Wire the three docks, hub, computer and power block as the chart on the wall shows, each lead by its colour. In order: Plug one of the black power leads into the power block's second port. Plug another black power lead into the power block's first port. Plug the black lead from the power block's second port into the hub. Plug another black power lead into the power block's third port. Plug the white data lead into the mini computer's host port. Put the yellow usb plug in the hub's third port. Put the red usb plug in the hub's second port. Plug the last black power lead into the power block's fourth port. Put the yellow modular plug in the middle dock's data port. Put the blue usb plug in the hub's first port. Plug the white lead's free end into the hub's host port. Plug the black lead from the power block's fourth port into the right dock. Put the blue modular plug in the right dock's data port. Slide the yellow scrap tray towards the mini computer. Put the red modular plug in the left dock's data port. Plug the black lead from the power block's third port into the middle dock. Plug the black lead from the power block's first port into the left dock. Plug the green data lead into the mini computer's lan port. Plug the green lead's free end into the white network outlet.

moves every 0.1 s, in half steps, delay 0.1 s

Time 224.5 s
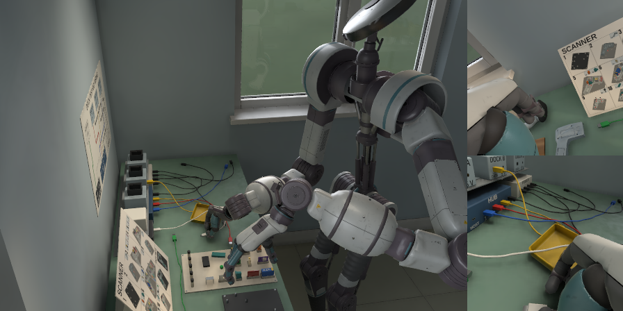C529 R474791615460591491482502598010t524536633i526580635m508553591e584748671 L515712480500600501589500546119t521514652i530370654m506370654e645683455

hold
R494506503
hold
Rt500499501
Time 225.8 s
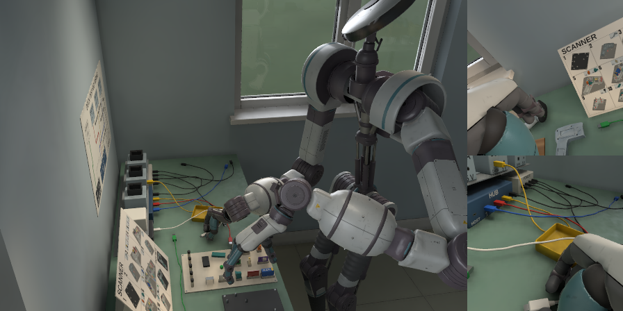C529 R473794615460591489482504598012t524535634i526581635m509554593e584749671 L515712480500600500589500546119t521513652i530370654m506370654e645683455

hold
hold
R500504500t500503500i500498501
Rt500505500i501495500
R500504500
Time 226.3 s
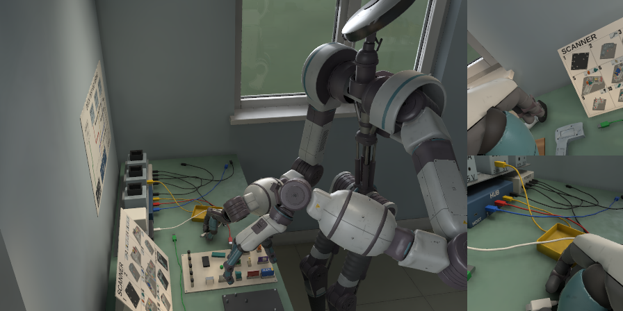C529 R472794615460591489482503598011t524536634i526581635m509554593e584749671 L515712480500600500589500546119t521514652i530370654m506370654e645683455

Ri501495500
Ri500496501
R502502500t500502500i500496501
Rt499503500i500495500
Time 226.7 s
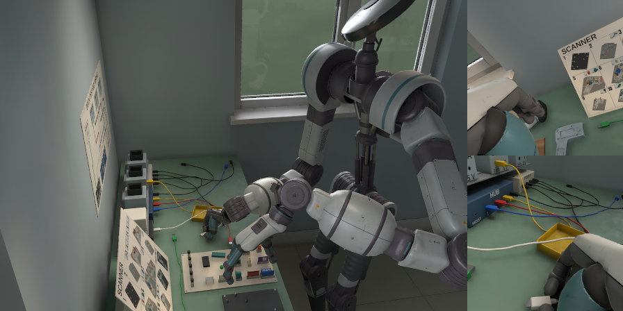C529 R472794615460591489481504598004t525540633i527575635m509554593e584749671 L515712480500600500589500546119t521513652i530370654m506370654e645683455

Rt500501499i500498499
Rt500506496i501494496m500500497
Rt501512494i502489494m500499496
R500496500t501513494i502489494m500500496
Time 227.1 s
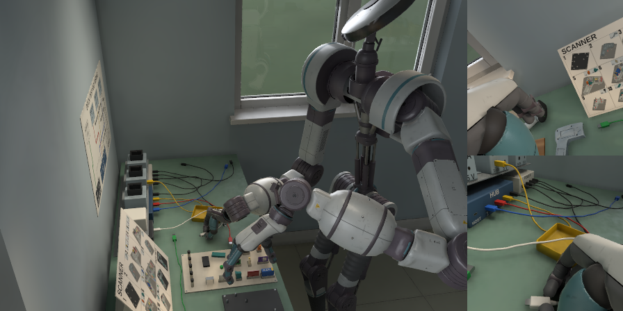C529 R473794615460591489481504598002t525541633i527572635m509554592e584749671 L515712480500600500589500546119t521514652i530370654m506370654e645683455

R500488500t501513494i502487494m500500496
R500478498t500512495i502488494m500500496
R500472498t500507497i501492496m500500496e492500503
R500468500t500505498i501494497m500500496
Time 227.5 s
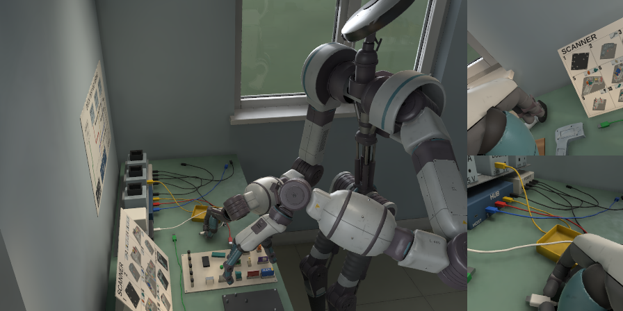C529 R472792615460591489481504598000t525542633i527572635m509554586e584749671 L515712480500600500589500546119t521514652i530370654m506370654e645683455

R500470502m500500496
R500478500m500500496
R500492500
Rm500501498
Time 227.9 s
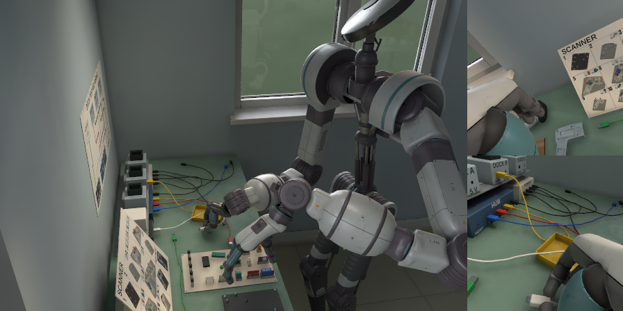C529 R473786615460591489481504598000t525542633i527572635m509554581e583749671 L515712480500600500589500546119t521513652i530370654m506370654e645683455

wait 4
R500500500
hold
hold
R492476503500502500500
R484452511500504500500
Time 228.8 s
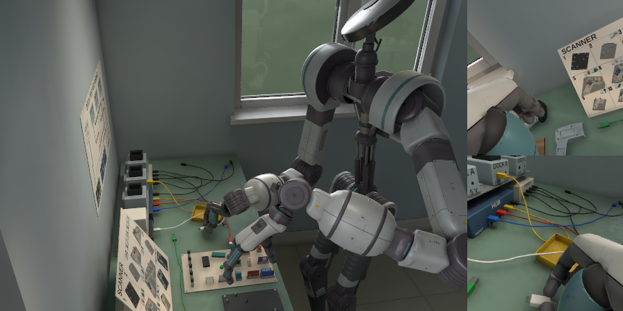C529 R472786615460591489481504598001t525542633i527572635m509555579e583749671 L515712480500600500589500546119t521514652i530370654m506370654e645683455

R472426525502508500500t500506498i501493497e465496498
R463422543504510499500t500505498i501494497m500501499e456494506
R453446574504512499500t500506498i501493497e459492522
R443484598502514500500t500508497i501492496e469490532
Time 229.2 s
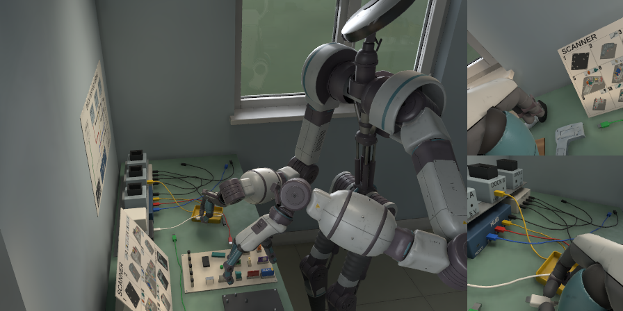C529 R468773620459591491486503599001t525542633i527572635m509556579e577748671 L515712480500600500589500546119t521514652i530370654m506370654e645683455

R428522595502514498500t500506498i501493497e464490525
R407538572502514500500t500506497e445490502
R392552540504514499500t500508497i501492496e427490477
R387556517504512499500t501509496i502491495e417486460
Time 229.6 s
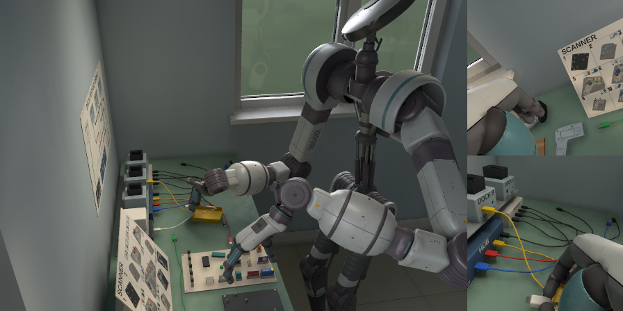C529 R453775637460591496496502600001t525542633i527571635m509556578e569746675 L515712480500600500589500546119t521514652i530370654m506370654e645683455

R394548501502510500500t501511495i502489494e420484454
R413540500500508502500t501512494i502488493e432482460
R437532501500506502500t502513493i503487492
R455522500
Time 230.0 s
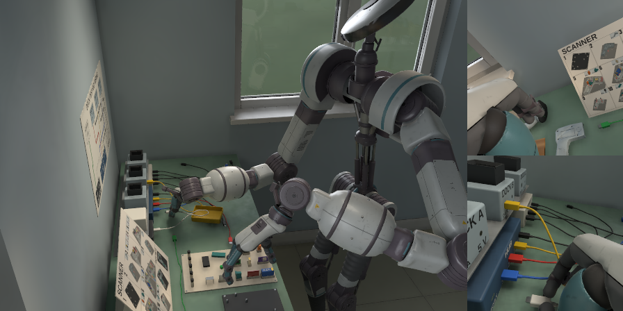C529 R432785640461592501503501600001t524542633i527571635m509556578e553743667 L514712480500600500589500546119t521513652i530370654m506370654e645683455

R477512498t501515493i503485492
R491506498500500500500
R500500498t500513494i501487493
Rt500509496i501491495
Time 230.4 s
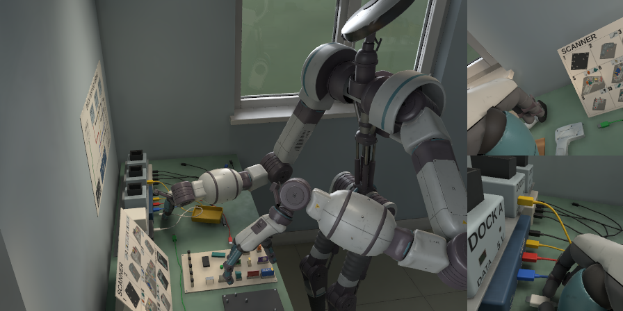C529 R426788640460592501505500600001t525543633i527571636m509556578e548741664 L515712480500600500589500546119t521514652i530370654m506370654e645683455

Rt500507497i501493496
hold
R494500499
R485500497500502498500
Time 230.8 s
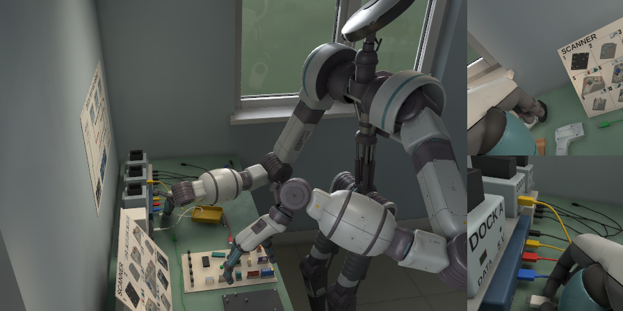C529 R426788640460592501505500600001t524542633i527571636m509556578e548741664 L515712480500600500589500546119t521514652i530370654m506370654e645683455

R480498493
R480498493
R487500496
hold
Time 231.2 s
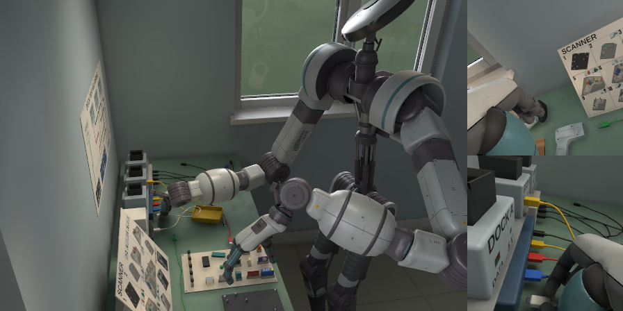C529 R423788639461592502506501600001t524542633i527571636m509556578e545740662 L515712480500600500589500546119t521514652i530370654m506370654e645683455

hold
hold
hold
R498500500502502498500
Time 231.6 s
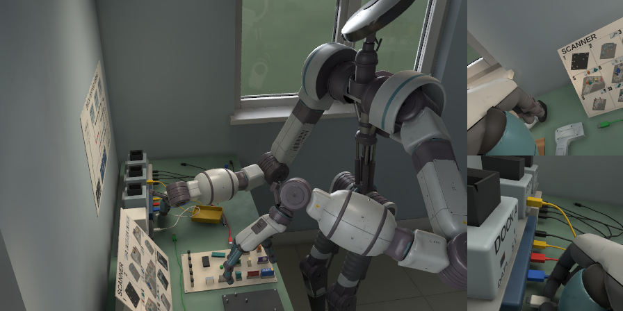C529 R422788639461592502506501600001t524542633i527571636m509556578e545740661 L515712480500600500589500546119t521514652i530370654m506370654e645683455

R494500499503502495500
R492500499
R494500499
R498500498
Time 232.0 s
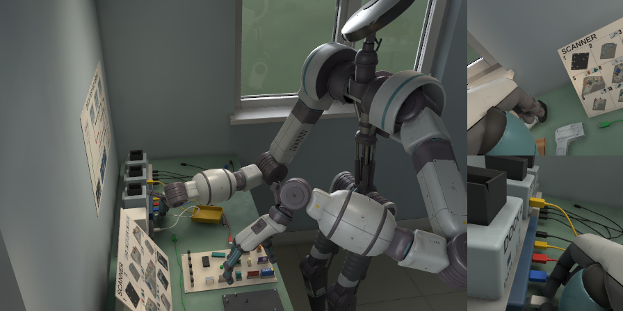C529 R421788639463593503506499600001t524542633i527571636m509556578e543739660 L515712480500600500589500546119t521513652i530370654m506370654e645683455

R498500498
Rt502507497
R498502502
R498500500i502492496
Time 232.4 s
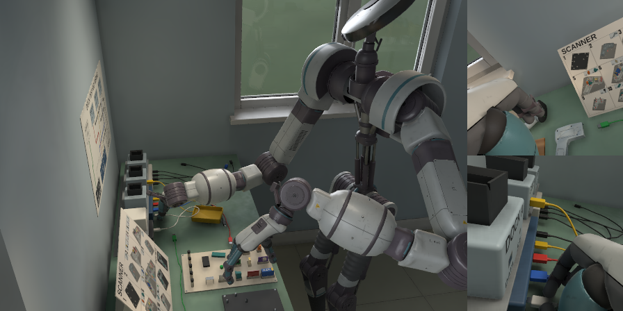C529 R421788639463593503507499600001t523542633i527571636m509556578e542739660 L515712480500600500589500546119t521514652i530370654m506370654e645683455

Rt502509496i502491495
R496500499t502510495i502489494
Rt502512495i502488494
Rt503513494i503487493
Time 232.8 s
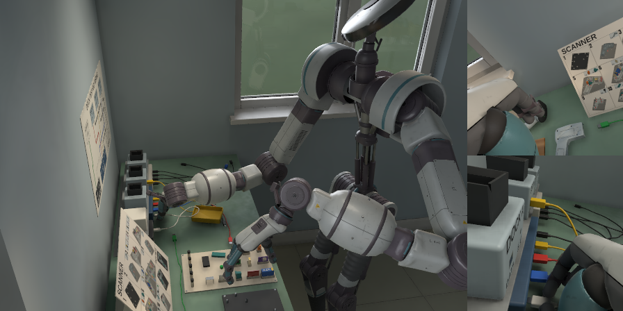C529 R420788639463593503507499600001t523542633i527571635m509556578e542739660 L515712480500600500589500546119t521514652i530370654m506370654e645683455

Rt503515493i503486492
hold
Ri501486491
hold
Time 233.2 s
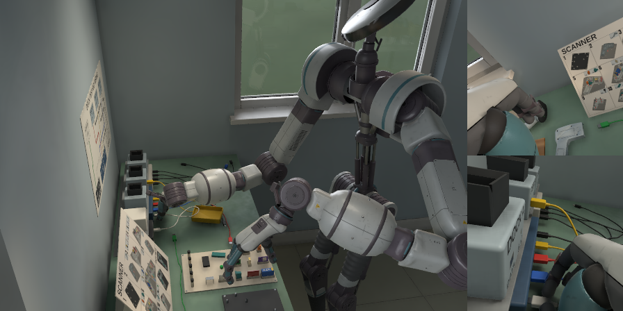C529 R420788639463593503507499600000t523543633i528571636m509556578e542739660 L515712480500600500589500546119t521514652i530370654m506370654e645683455

hold
R496502499t504516492i502484490
Rt504517492i502483490
R493500497t505518491
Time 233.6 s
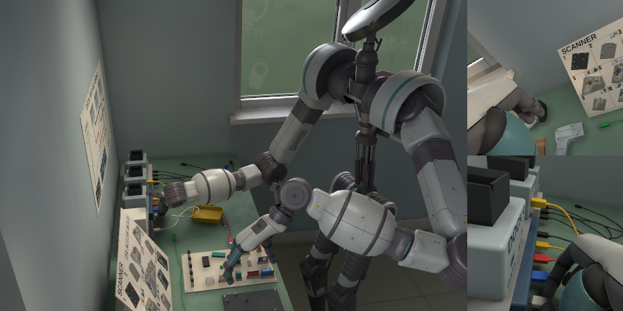C529 R420788639463593503507499600001t522543633i527571636m509556578e542739659 L515712480500600500589500546119t521514652i530370654m506370654e645683455

R491500498
R489500498
R489500498
hold
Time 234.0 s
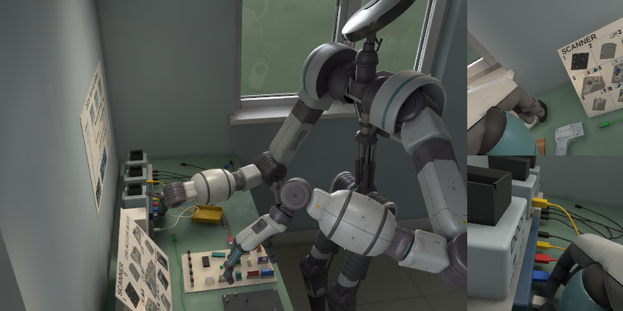C529 R420788639463593503507499600001t522543634i527571636m509556578e541739659 L515712480500600500589500546119t521514652i530370654m506370654e645683455

hold
R496500499t503509496i502491495
R502500502t500499500i500499500
Ri500501500
R502502502502498500500t500499500
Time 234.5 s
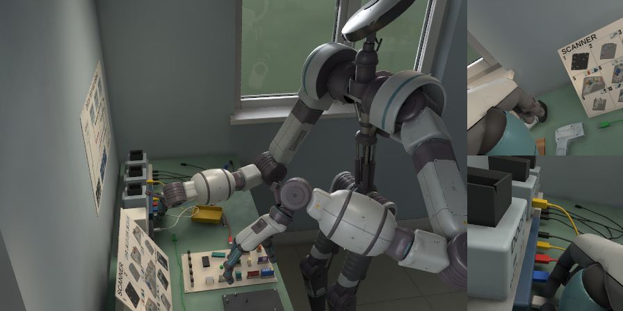C529 R420787639463593503507499600001t523542634i527571636m509556578e542739659 L515712480500600500589500546119t521513652i530370654m506370654e645683455

R508500501512490498500t500499500i500502500
R515498503522482498500t500498500i500502500
R518506507527478501500t500497500i499505500m500499503e511504537
R516516507525478502500t501498500m500499507e511502539
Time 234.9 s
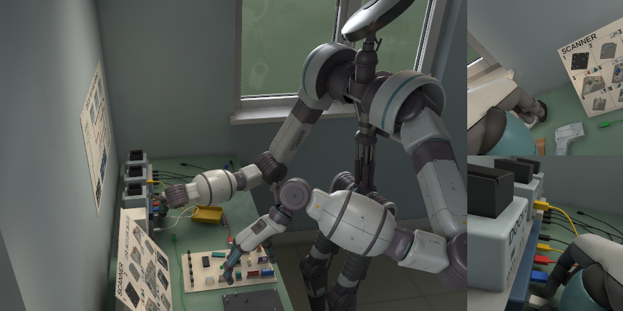C529 R421787639463593508500491600003t523541634i527573636m509556578e543739661 L515712480500600501589500546119t521514652i530370654m506370654e645683455

R509516504516486501500
Rm500499506
Rt501500500m500499505
hold
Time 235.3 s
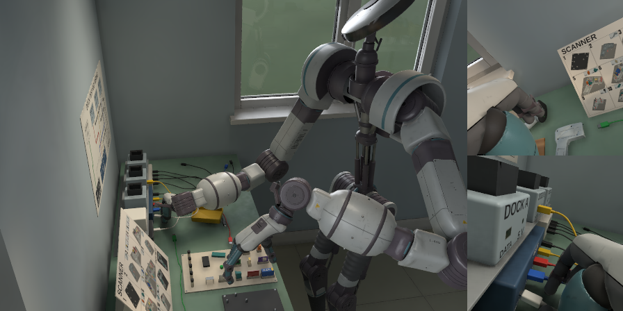C529 R423790640461591516490479597007t523539634i526577636m509555586e544739666 L515712480500600500589500546119t521514652i530370654m506370654e645683455

Rt500503500i500497500m500500506
R502504498t500506500i501494500m500500504
R501506496
Ri501494500
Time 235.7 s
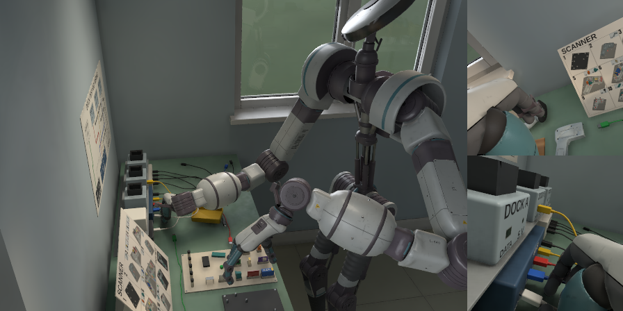C529 R423790640461591516490479597002t524541634i526575636m509554592e544739666 L515712480500600501589500546119t521514652i530370654m506370654e645683455

Rt500503500i500494500
R500500500t500503500i500494500
Rt501502498i501497498
R496498501t501508496i502492495m500500497
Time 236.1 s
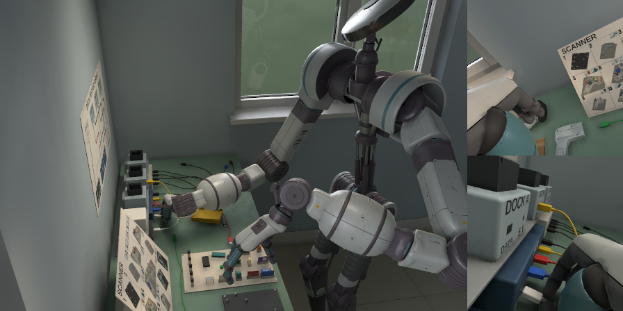C529 R424791640462591516490479597000t524545634i527568637m509554593e544739666 L515712480500600501589500546119t521514652i530370654m506370654e645683455

R492496499t502512493i503487492m500499496
R488494500t502514493i503486492
R485494497t502514493i502484491m500500496
R483494495500498500500t502515492i502483490m500500496
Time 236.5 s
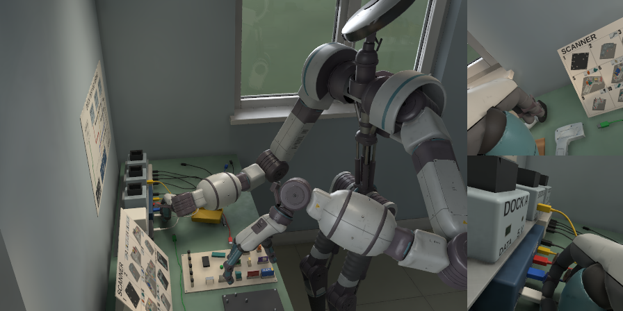C529 R423790641462591516491479597000t524548632i529567635m509553589e544739666 L515712480500600500589500546119t521513652i530370654m506370654e645683455

R484498493t504516492m500500496
R482498491m500500496
R482500491t504515492m500500496
R484500493
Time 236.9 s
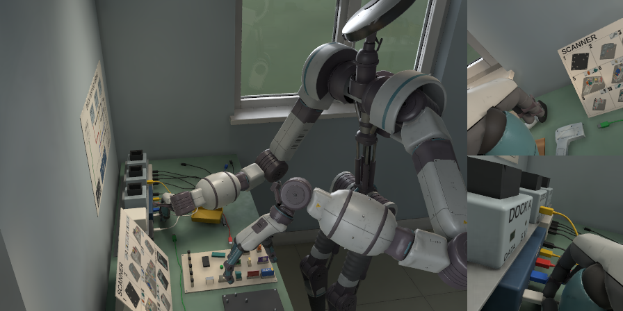C529 R422789640461591515490479597000t523549632i528567635m509554584e543739665 L515712480500600500589500546119t521514652i530370654m506370654e645683455

Rm500501497
hold
hold
Rm500501498
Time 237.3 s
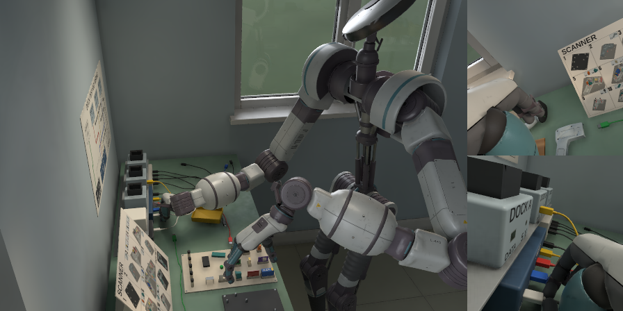C529 R422789640461591515491479597000t523549632i527567635m509555580e543739665 L515711480500600500589500546119t521513652i530370654m506370654e645683455

Rm500501499
R495500497t503509495i502489493m500500502
R504500499500500500500t502499499i500500498m500498508
R504500501t501492502i499509500m500500510
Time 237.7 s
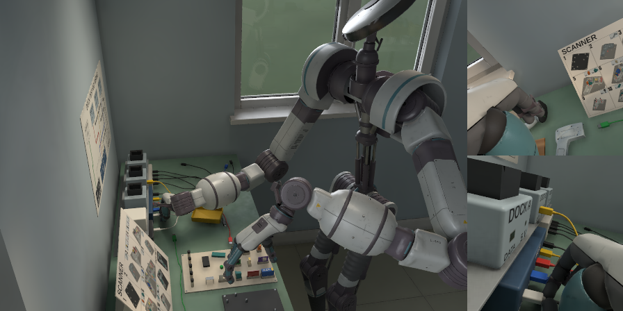C529 R422789640461591515491480597000t523548632i527567635m509555580e543739665 L515712480500600500589500546119t521514652i530370654m506370654e645683455

Rt501491502i499510500m500501508
Rt501491502i499509501m500500506
R500502502502498500500t501496500i500503500m500499504
Rt500499500m500500503
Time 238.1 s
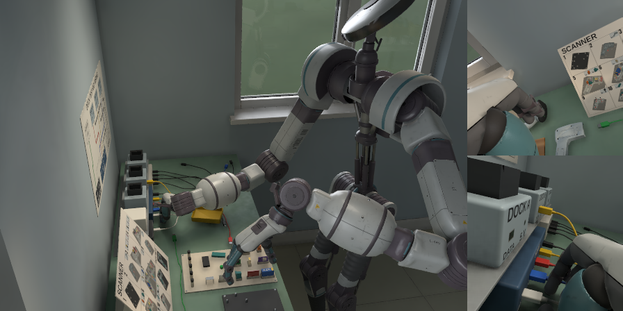C529 R423789640461591515491480597007t524539634i526578636m509554591e544739666 L515712480500600501589500546119t521514652i530370654m506370654e645683455

R500502500t500501500i500499500
hold
hold
hold
hold
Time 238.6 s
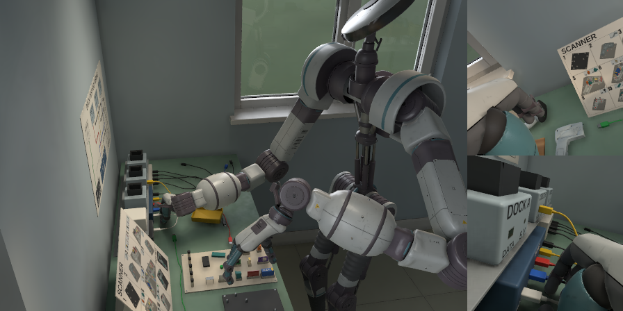C529 R423790640461591516490479597006t524540634i526577636m509555593e544739666 L515712480500600501589500546119t521514652i530370654m506370654e645683455

hold
R498498500
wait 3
R500500500498500498500t500501500i500498500
Rt500504500i501495500
Ri501495500
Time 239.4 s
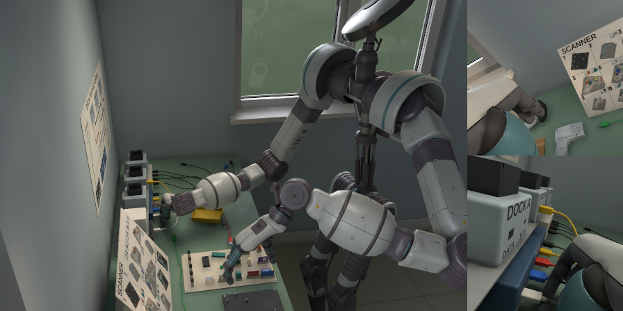C529 R423789640461591515490480597005t524540634i526576636m509555593e544739666 L515712480500600501589500546119t521513652i530370654m506370654e645683455

Rt500504500i501495500
Rt499503500i500495500
Rt500503500i500495500
R498498498t500504500i500495500
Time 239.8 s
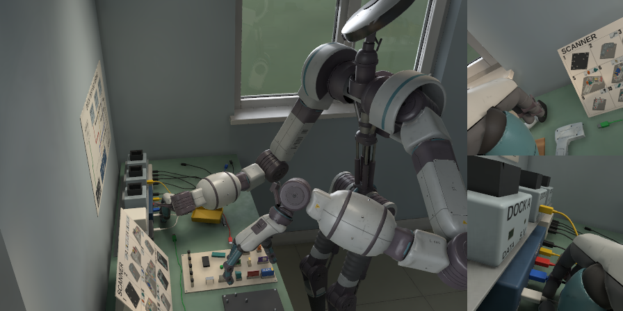C529 R423790640462591515490480597000t524545634i527569636m509555593e544739666 L515712480500600501589500546119t521514652i530370654m506370654e645683455

R495498497t500504500i500499500
R493498495t501503498i501496498
R491498496t502509494i502490494m500500497
R489498494t503515491i504483490m500499496
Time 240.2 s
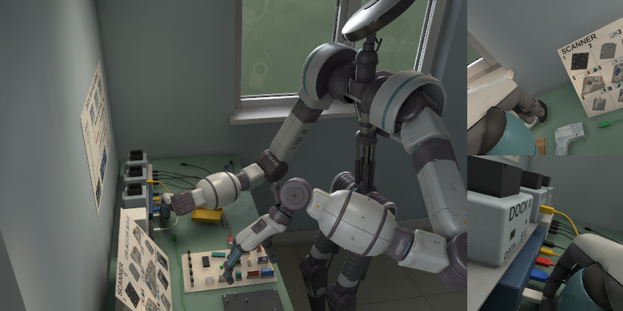C529 R422789640462591515490480597000t523547634i527569636m509555593e544739665 L515712480500600500589500546119t521514652i530370654m506370654e645683455

R488498492t503517490i504482489m500499496
R486498490m500500496
R486498488m500500496
Rt504515492m500500496
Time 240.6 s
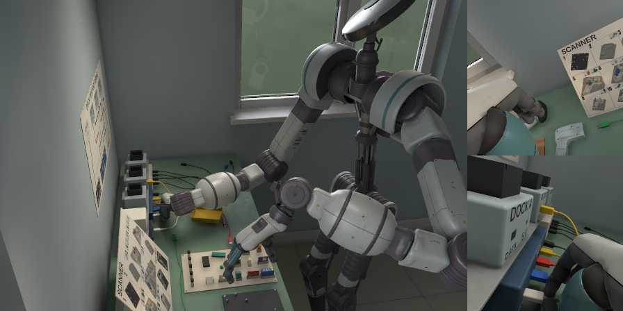C529 R422789640461591515491480598000t523549632i527568635m509554587e543739665 L515712480500600500589500546119t521513652i530370654m506370654e645683455

Rm500500496
Rm500500496
hold
Rm500500497
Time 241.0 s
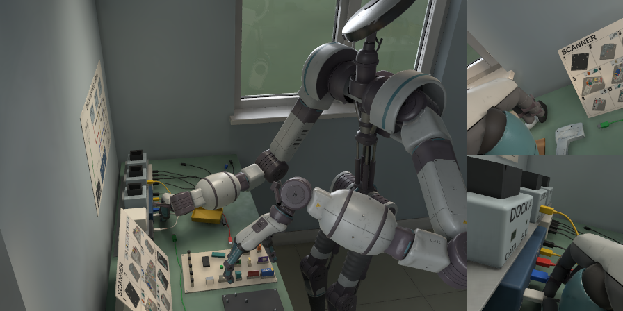C529 R422789640461591515491480598000t523549632i527568635m509554582e543739665 L515711480500600500589500546119t521514652i530370654m506370654e645683455

R495500495t503509495i502489493m500500501
R502498500500500500500t502497499i500501498m500500507
R504500501t502489501i499510500m500500511
R506498499500500498500t501487502i498512500
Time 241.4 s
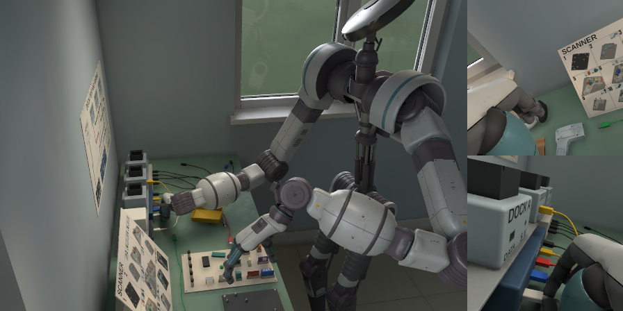C529 R422789640461591514491481598000t524547632i527570635m509554586e544739665 L515712480500600500589500546119t521514652i530370654m506370654e645683455

R518486501t500489502i498511501m500500503
R533468504t500496500i500504500m499500502e518508523
R540436505500502500500e520506531
R540406507t500501500i500498500e515504528
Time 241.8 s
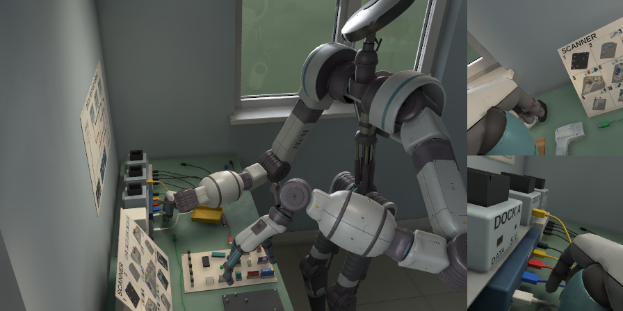C529 R427785640461591514491481598011t524536633i526581635m508554592e546740667 L515712480500600501589499546119t521513652i530370654m506370654e645683455

R548388516500506500500i500499500e534512506
R563394531500510498500e561524477
R573410554498516498500e565524480
R575424574498524500500e552516505
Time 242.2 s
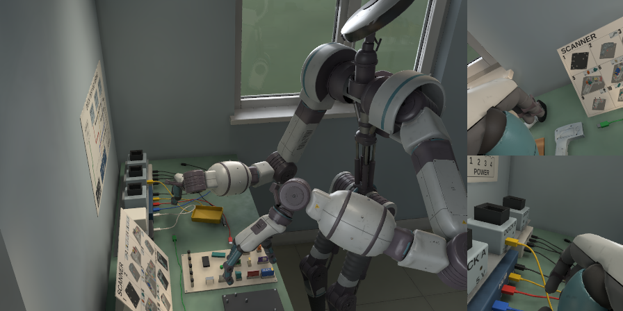C529 R438764645462591515495482598010t524537633i526580635m508554593e554743669 L515712480500600501589499546119t521514652i530370654m506370654e645683455

R570454593498532502500e542508521
R564482604496538501500e546510506
R557500610494542501500e549514481
R555510610496544501500e550514464
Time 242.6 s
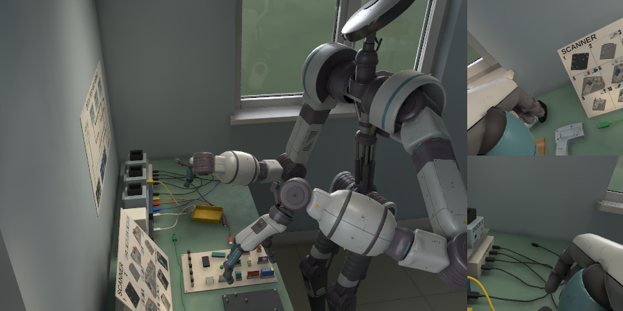C529 R452756664465592519517486598010t524537633i526580635m508554593e565746671 L515712480500600500589500546119t521514652i530370654m506370654e645683455

R555512610496544503500e541512460
R555510610496544503500e534508463
R557516613498544502500e527506469
R554512614498544502500e515504473
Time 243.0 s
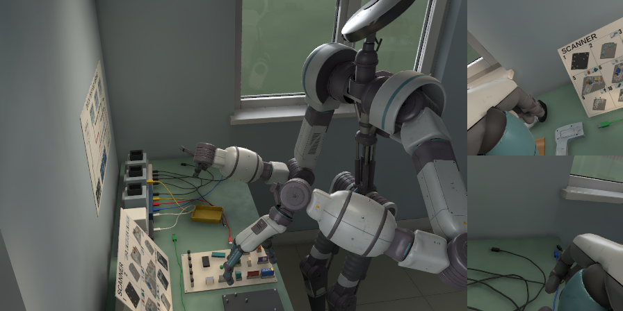C529 R464759686470592525545491589010t524537633i526580635m508554593e574748664 L515712480500600501589499546119t521514652i530370654m506370654e645683455

R553510612499544504500e508502476
R553512610499544504500e501500482
R553512610499544504500e496500487
R553512612499542504500e486498492
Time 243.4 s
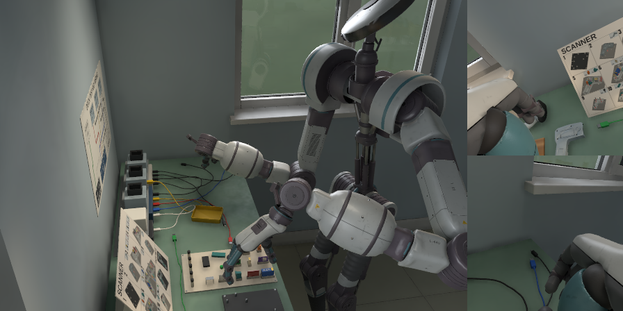C529 R475761709475592531569495572010t524537633i526580635m508554593e577749659 L515712480500600501589500546119t521513652i530370654m506370654e645683455

R555514614499542504500e483498497
R553514612499544506500e475496496
R551520611499544506500e453492466
R550534609501540504500e443490456
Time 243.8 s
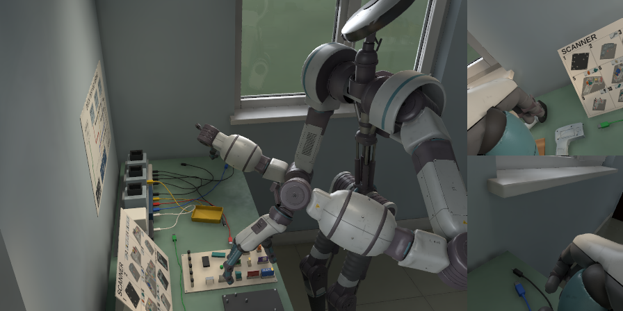C529 R486763732481592535587500549010t524537633i526580635m508554593e574748658 L515712480500600500589500546119t521514652i530370654m506370654e645683455

R547556599501536504500e456492480
R543574592503532504500
R534578577503524504500
R525574558502518502500
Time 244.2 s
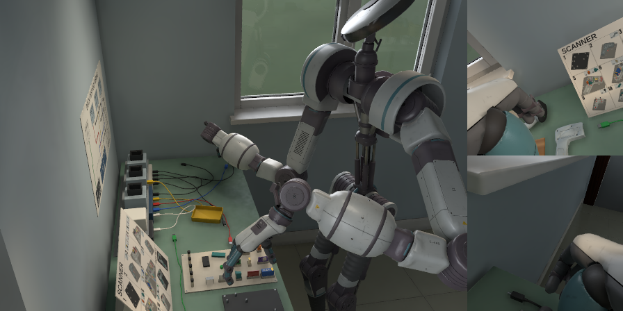C529 R495775752487592538596502526010t524537633i526580635m508554593e565747654 L515712480500600501589500546119t521514652i530370654m506370654e645683455

R517558539500512502500
R513542528500508502500
R507520515
R503508506
